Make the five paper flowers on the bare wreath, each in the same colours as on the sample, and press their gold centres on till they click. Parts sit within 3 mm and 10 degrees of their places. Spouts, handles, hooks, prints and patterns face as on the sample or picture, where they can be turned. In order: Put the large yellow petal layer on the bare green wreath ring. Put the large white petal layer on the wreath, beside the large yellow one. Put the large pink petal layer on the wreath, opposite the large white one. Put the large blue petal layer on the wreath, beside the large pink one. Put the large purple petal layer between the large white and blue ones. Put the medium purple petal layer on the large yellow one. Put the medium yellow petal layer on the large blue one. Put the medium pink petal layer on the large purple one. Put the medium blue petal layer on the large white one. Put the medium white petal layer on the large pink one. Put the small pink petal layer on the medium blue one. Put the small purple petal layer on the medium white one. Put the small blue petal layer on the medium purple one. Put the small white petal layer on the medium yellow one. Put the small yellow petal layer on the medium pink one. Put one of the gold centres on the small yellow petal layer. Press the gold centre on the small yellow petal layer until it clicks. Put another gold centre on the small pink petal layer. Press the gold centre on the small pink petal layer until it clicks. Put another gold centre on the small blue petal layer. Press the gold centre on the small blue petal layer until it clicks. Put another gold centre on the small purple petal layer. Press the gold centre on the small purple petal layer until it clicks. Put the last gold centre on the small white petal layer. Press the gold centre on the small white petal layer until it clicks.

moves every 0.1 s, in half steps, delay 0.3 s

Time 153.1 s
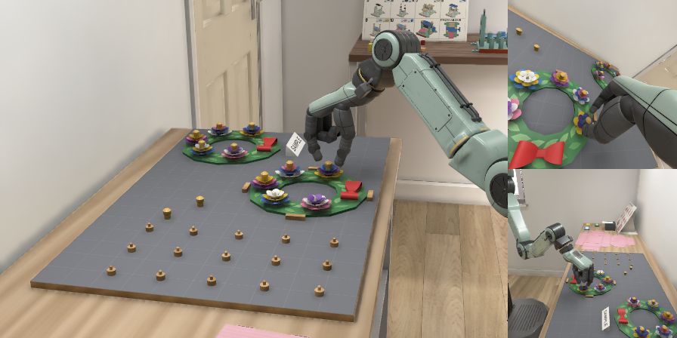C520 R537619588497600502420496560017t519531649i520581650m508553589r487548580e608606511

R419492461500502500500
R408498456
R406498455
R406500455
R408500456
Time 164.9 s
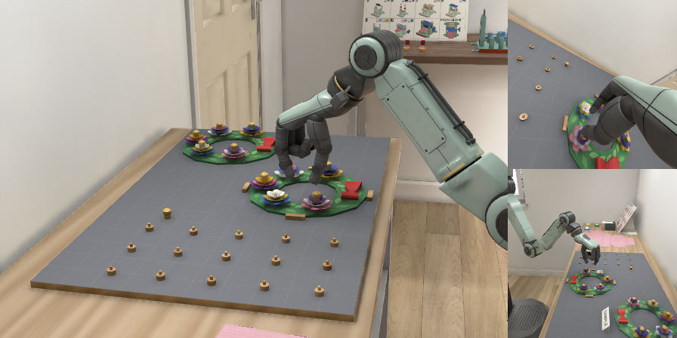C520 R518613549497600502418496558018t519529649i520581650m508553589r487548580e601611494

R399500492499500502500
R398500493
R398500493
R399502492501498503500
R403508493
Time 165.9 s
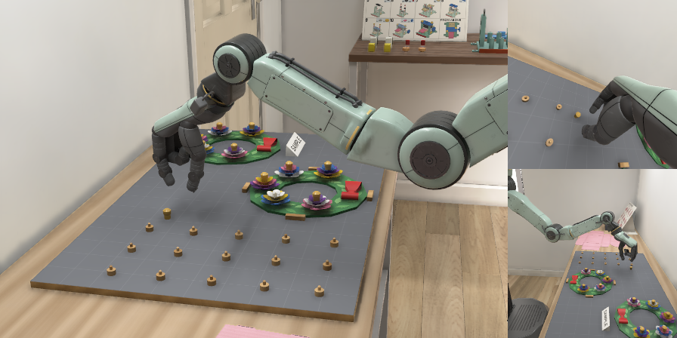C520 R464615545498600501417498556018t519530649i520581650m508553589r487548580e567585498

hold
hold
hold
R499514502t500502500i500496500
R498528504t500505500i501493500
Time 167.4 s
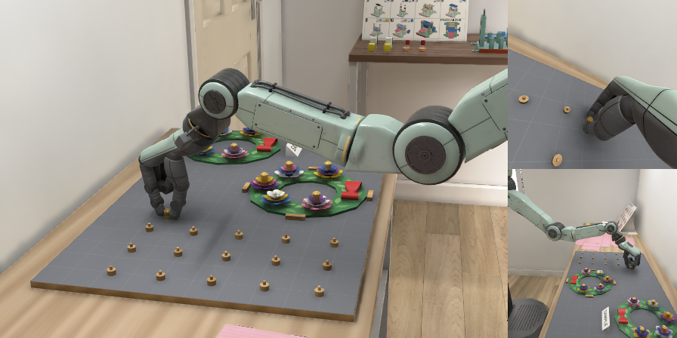C520 R459628545497600501417497556004t519537649i522568651m508553589r487548580e566584497

R500488500
R500478500
R500466500
R506452501
R516442504
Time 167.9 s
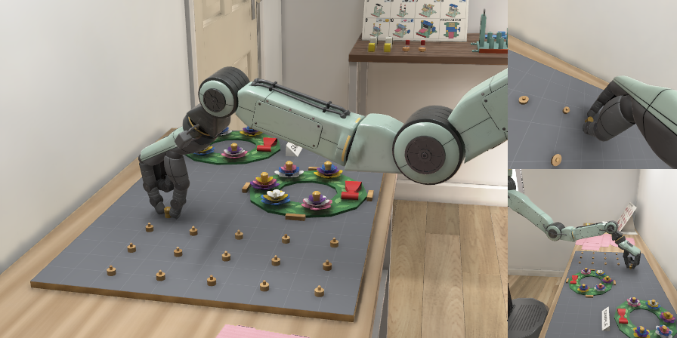C520 R459627545497600501417497556004t519537649i522568650m508552587r487548578e566584497

R544450511
R570468517
R586486521
R592496522501498498500
R595502521
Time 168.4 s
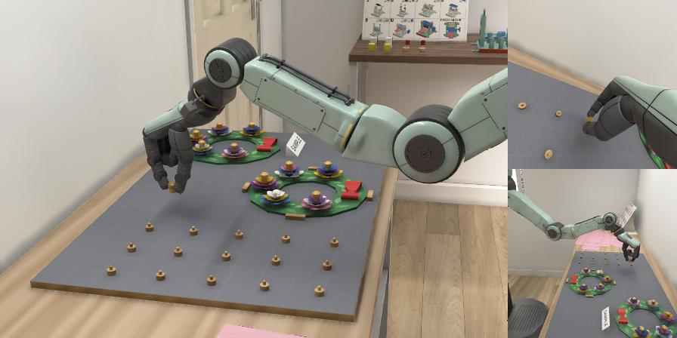C520 R463614546496600502417496556004t519537649i522568650m508552587r487548578e567585498

R594502523
R594504523
R590506521
R578514519
R562522515
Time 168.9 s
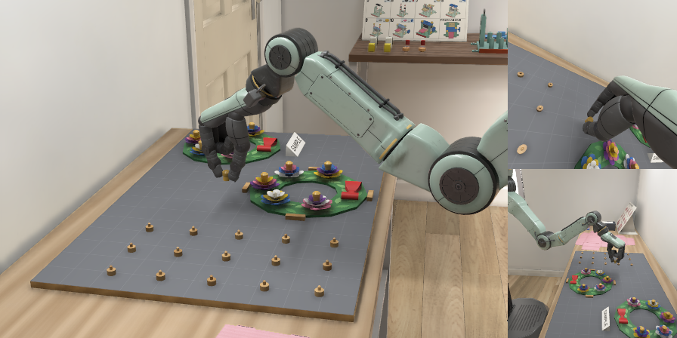C520 R488612552496600503417495555004t519537649i522568650m508552587r487548578e583598499

R540530509
R518530505
R504518502
R500506500
hold
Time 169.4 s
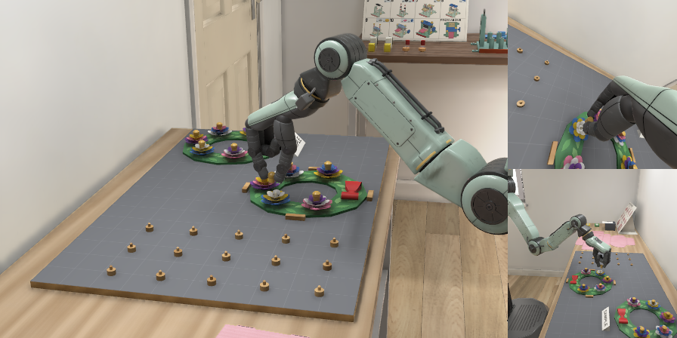C520 R507616556496600502417496555004t519537649i522568650m508552587r487548578e595607499

hold
R502504496
R501510494
R501512494
R501510498
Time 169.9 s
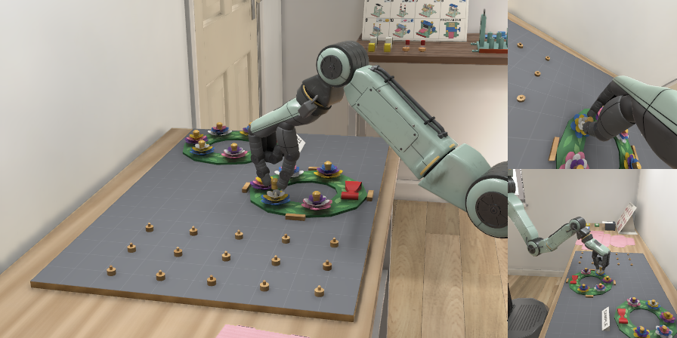C520 R508619557497600502417496555004t519537649i522568650m508552587r487548578e596607498

R500506500
R500504500
hold
hold
hold
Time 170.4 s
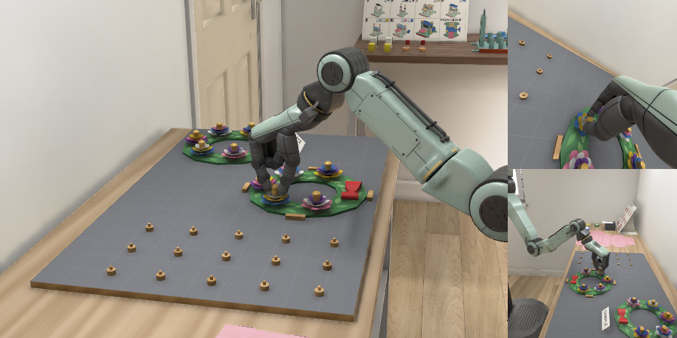C520 R508621556497600502417496555004t519537649i522568650m508552587r487548578e597608497

hold
hold
R500500500t500501500i500499500
R500502500t499500500i500499500
Rt500499500i500501500
R500498500
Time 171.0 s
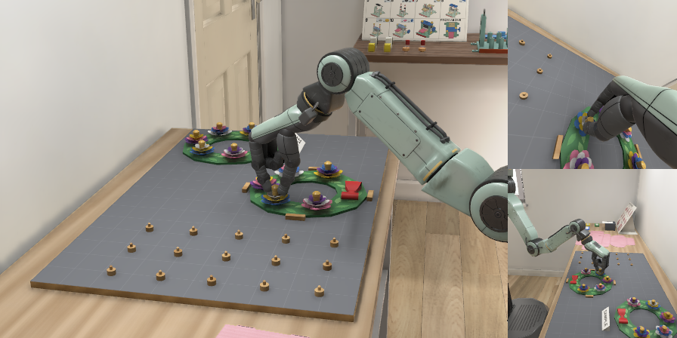C520 R508622556497600502417496555004t519537649i522568650m508552587r487548578e597608497

R500488500t501498500i500502500
R503480499
R506478496t500496500i499507500m500500501r500500501
R513480491t500494500i499510500
R525490486t500496500m500500502r500500501
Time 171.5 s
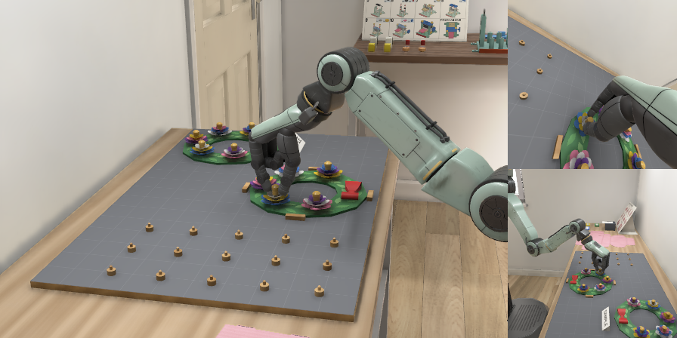C520 R508621556497600502417496555006t519535649i522569651m508552587r487548578e597608497

R531502482t500499500r500500501
R522510488t500502500
R507516495
R503524499i500500499
R506536496
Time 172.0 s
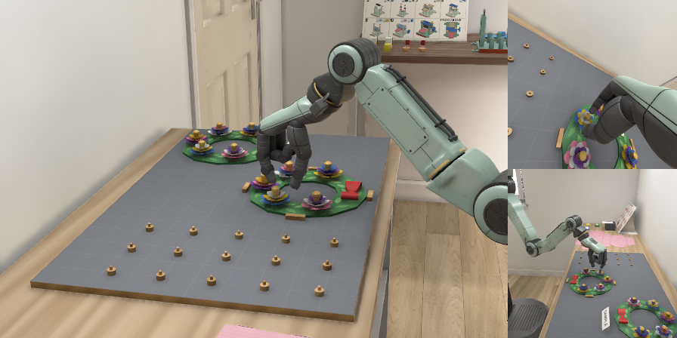C520 R513617553497600502417496555017t519530649i521579651m508552589r487548579e599610496

R509546496i499501500
R512558495
R511558496
R507554499i500498501
R501536503
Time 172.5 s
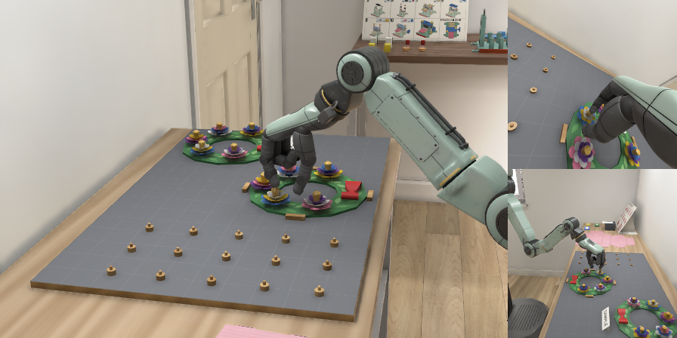C520 R514619552493600504417492555016t519532649i520581649m508552589r487548580e602612493

R497516505
R497502505i500497501
R496490504
R487490509
R478494513
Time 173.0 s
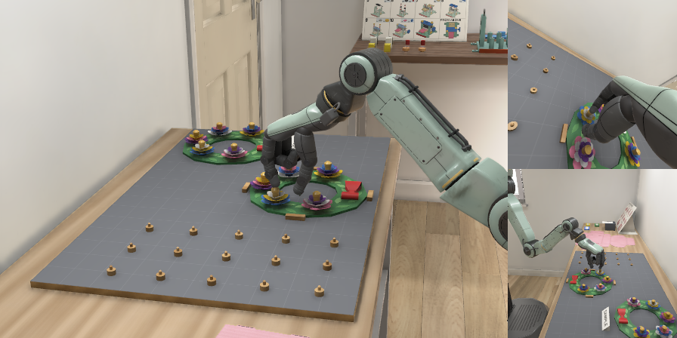C520 R514619552493600504417492555015t519532649i520580650m508552589r487548580e602612493

R477506515i500501499
R480518512
R490514506
hold
hold
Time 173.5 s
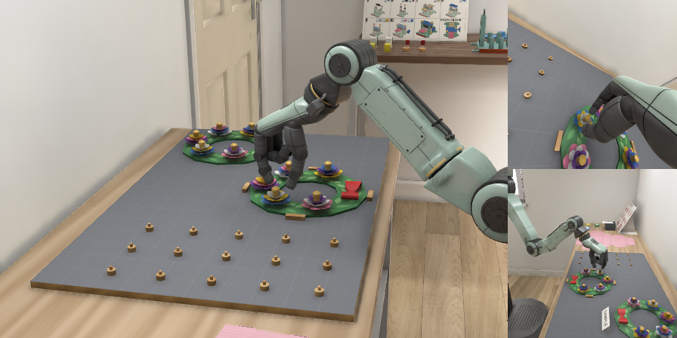C520 R511618555497600502417496555014t519532649i520579650m508552589r487548580e598608497

hold
R499506502t500504499i500499500
R499512502t500507499i500496500
R500510500t500506500
Ri500496500
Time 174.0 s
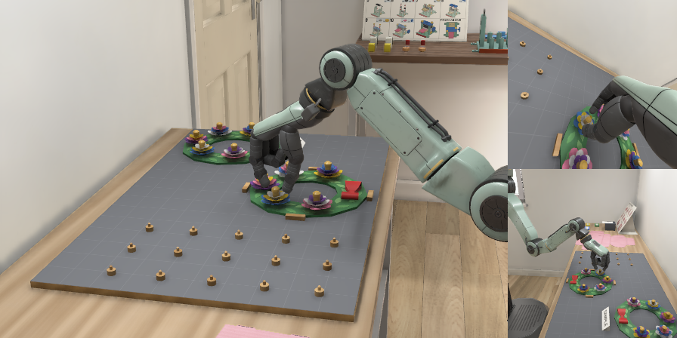C520 R509620555497600502417496555015t519532649i520579650m508552589r487548580e597608497

R500502500t500503500i501496500
Rt500505500i501496500
R500500500t500505500i501496500
R500498500t500499500i500496500
R500494500t500501499i500499500
